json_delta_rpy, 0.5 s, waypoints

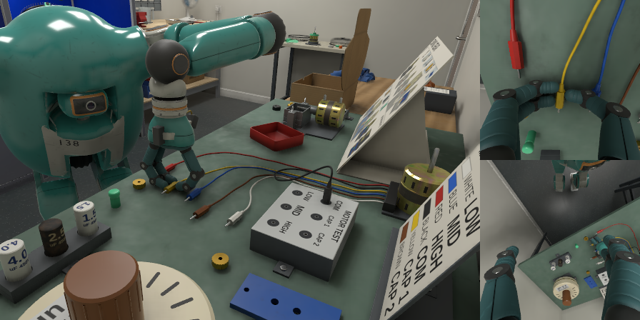R 355 -110 333, 0 0 -100, 0 100 0, 126, tips 0 -75 146, 12 74 147, -12 74 147. L 504 89 0, 6 -2 -100, 86 51 4, 10, tips 0 15 130, 12 -9 130, -12 -14 130. Base. Camera 1033 -115 338, -75 50 -44, 53 84 5

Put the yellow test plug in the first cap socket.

{"right": {"position": {"x": 0.3, "y": 0.1, "z": 0.0}}, "left": {"position": {"x": 0.6, "y": 0.4, "z": -1.1}, "rotation": {"roll": 0.0, "pitch": -0.1, "yaw": 0.0}, "grip": 0.00, "thumb": {"thumb_x": 0.0, "thumb_y": -6.9, "thumb_z": -3.3}, "index": {"index_x": 0.0, "index_y": 1.4, "index_z": -1.1}, "middle": {"middle_x": 0.0, "middle_y": 5.1, "middle_z": -2.0}}}
